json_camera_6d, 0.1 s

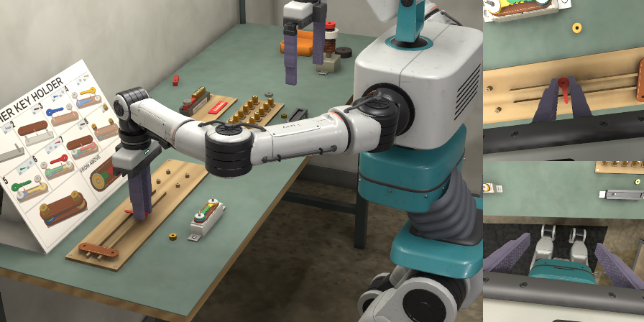R 146 -213 1857, 3 88 47, 50 -42 75, 128. L -218 110 1779, 2 88 47, -40 44 -80, 21. Base. Camera 963, -3 -88 -47
{"right": {"position": [0.146, -0.213, 1.857], "rotation": [-0.863, -0.220, 0.454, 0.504, -0.421, 0.754], "gripper": 0.128}, "left": {"position": [-0.218, 0.110, 1.779], "rotation": [0.918, 0.170, -0.359, -0.397, 0.444, -0.803], "gripper": 0.021}, "base": [0.000, 0.000, 0.000]}

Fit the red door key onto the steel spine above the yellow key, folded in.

{"right": {"position": [0.146, -0.212, 1.857], "rotation": [-0.863, -0.220, 0.454, 0.504, -0.421, 0.754], "gripper": 0.128}, "left": {"position": [-0.217, 0.103, 1.776], "rotation": [0.921, 0.166, -0.352, -0.389, 0.445, -0.807], "gripper": 0.015}, "base": [0.000, 0.000, 0.000]}
